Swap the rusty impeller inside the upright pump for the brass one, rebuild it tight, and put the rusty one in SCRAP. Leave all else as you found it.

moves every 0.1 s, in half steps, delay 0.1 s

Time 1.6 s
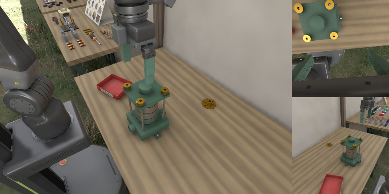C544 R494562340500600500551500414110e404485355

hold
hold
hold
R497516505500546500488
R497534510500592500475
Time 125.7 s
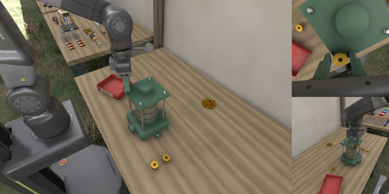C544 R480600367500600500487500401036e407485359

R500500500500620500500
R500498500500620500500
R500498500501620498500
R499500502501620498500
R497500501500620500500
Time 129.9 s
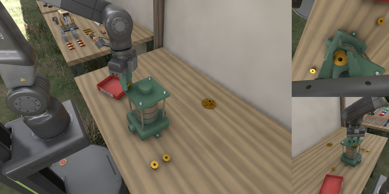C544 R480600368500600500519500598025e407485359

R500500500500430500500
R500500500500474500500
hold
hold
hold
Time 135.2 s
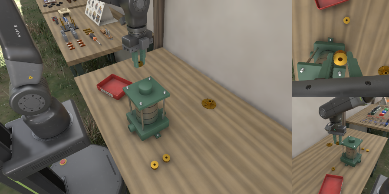C544 R493597399500600499584500555025e421489371

R527584565501592498500
R521596551501594498500
R514604539503594499500
R510610525503594499500
R505610516500592500500
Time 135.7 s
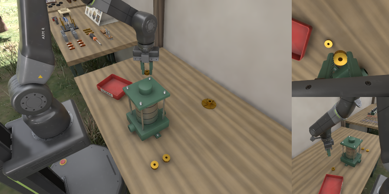C544 R498621412500600500598500480025e436496384

R503608508500590500500
R502602505501586498500
R500582500501570498500
R498558499500550500500
R498534499500526500500
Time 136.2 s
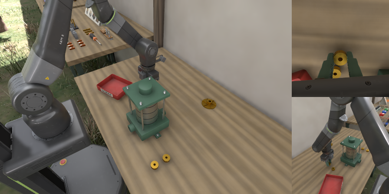C544 R499647414500600500559500419025e451510397

R498516499500508500521
hold
R499500497
hold
hold
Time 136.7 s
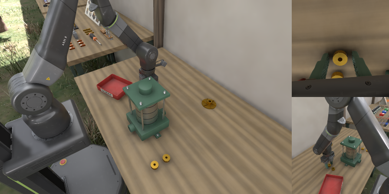C544 R499651414500600500552500415046e454513399

R498498499
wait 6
R496476498
R496452498501500498503
R499424497
R499406497500500500507
R500396496
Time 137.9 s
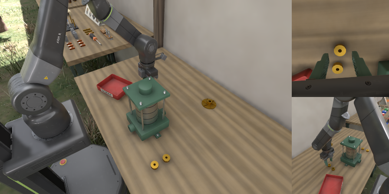C544 R499636414500600500553500415046e446504393

R499394493500500500511
R498392486
R497394479499500502503
R497398470
R498402459500500500504
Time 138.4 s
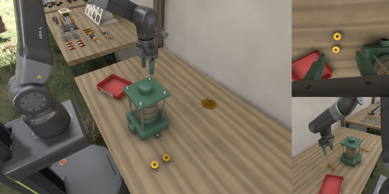C544 R499607409500600500553500415060e431493380

R497408445
R494418432500500500503
R494434419
R495450408500500500504
R495468399
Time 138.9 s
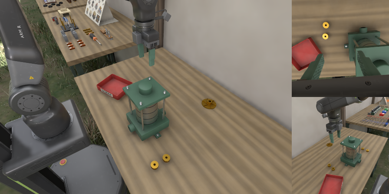C544 R498587390500600501553501415071e418488366

R493484398
R494498405497500501500
R495510417497500501503
R497532436
R497548453
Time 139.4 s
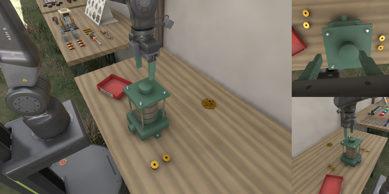C544 R497588366500600501553501415074e416487360

R499552475
R500546491
R498538499
R497530501500500500460
R499516502500500500460
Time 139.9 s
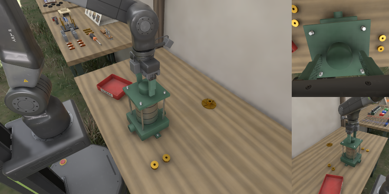C544 R497599363500600500553500415074e421488361

R499504502500500500460
hold
R498498499501500498460
R498498499500500500490
R498498499498500499490
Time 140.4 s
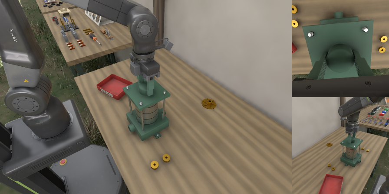C544 R497601363500600500553500415052e422488361

R498498499500500500490
hold
hold
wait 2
R498474499
R499450502
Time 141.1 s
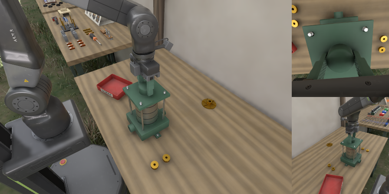C544 R497600363499600500553501415052e422488361

R506436514
R516434531
R527452549
R535474565
R541490579
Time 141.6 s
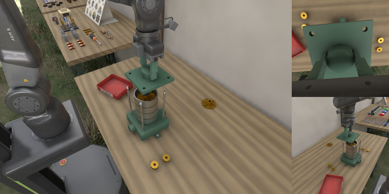C544 R503587373500600500553500415052e420488363

R545494588
R548494592
R550496592
R548506592
R547520589
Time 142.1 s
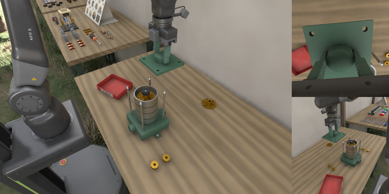C544 R516588398499600500553500415052e434493374

R542538582
R536558570
R528576555
R521586542
R515594528
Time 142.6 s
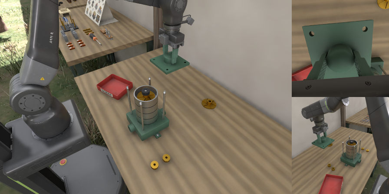C544 R525606416499600500553500415052e448504387

R509598518
R504600509
R501600503
R498598499
R499592497
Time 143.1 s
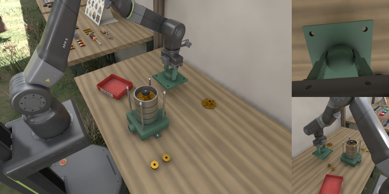C544 R527631419500600500553500415052e458513394

R497572496
R497548496
R498524499
R498514499498500499522
R498504499
